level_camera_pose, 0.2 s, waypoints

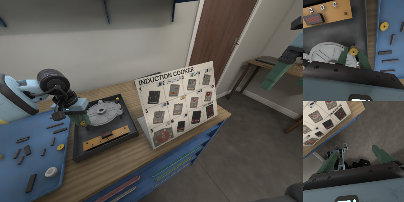R 380 149 249, 0 100 0, 99 0 13, 110. L -314 374 289, 1 100 0, -100 1 -7, 32. Base. Camera 1303, 0 65 76, 100 0 0
R595537312500600500599500513110 L421594322501600500400501493032 B500500500

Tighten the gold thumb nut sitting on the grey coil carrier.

L422594322501600500415501448032
